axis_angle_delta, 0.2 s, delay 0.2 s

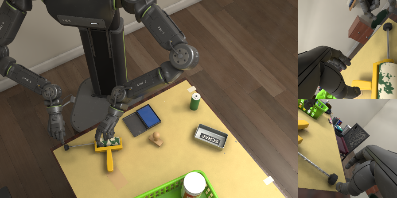R 513 -33 813, 31 14 -94, 91 23 34, 21, tips 12 16 104, 12 62 105, 6 36 62, -8 34 56, -18 33 50. L 509 155 851, 41 9 -91, -75 59 -28, 47, tips 12 -9 104, 20 -69 105, 6 -69 105, -8 -34 55, -18 -33 50. Base. Camera 1068 397 2107, -52 -6 -85, -14 99 1

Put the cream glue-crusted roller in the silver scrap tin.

right position: 0.0 0.0 0.1; thumb: 0.0 0.0 0.0; index: 0.0 -0.1 0.0; middle: 0.0 0.0 0.0; ring: 0.0 0.0 0.0; little: 0.0 0.0 0.0
left position: -2.1 -0.6 -0.4; rotation: -0.42 -0.19 0.89 32.8; thumb: 0.0 0.0 0.0; index: 0.0 0.0 0.0; middle: 0.0 0.0 0.0; ring: 0.0 0.0 0.0; little: 0.0 0.0 0.0
base: 0.0 0.0 0.0
